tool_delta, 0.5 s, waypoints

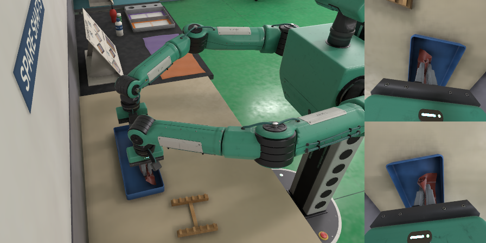R -184 804 878, 3 100 -8, 95 0 30, 5. L -120 801 683, -3 99 10, -95 1 -30, 7. Base. Camera 847, 0 65 76, 100 0 0

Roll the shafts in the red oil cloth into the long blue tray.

R503469522500501500498 L503532520499500500497
